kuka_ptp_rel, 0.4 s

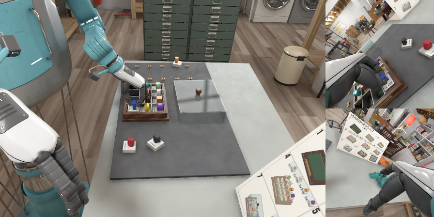R joints 49 33 -36 118 33 -103 45, 484 -190 294, 0 0 -100, 100 0 0, 96, tips 15 -12 123, 21 106 124, 4 106 125. L joints -15 34 -28 133 -15 -90 71, 289 259 69, -1 1 -100, -85 -52 1, 9, tips 15 -35 124, 21 -59 125, 5 -58 125. Torso joints 456. Base. Camera 721 -289 584, -40 68 -62, 85 52 2

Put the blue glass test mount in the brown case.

R: PTP_REL {A1 0.03, A2 -0.03, A3 -0.02, A4 -0.08, A5 -0.01, A6 0.03, A7 -0.03}
L: PTP_REL {A1 -0.34, A2 -0.27, A3 -0.27, A4 -1.78, A5 -0.59, A6 1.79, A7 0.59}
L: GRIP(0.0)
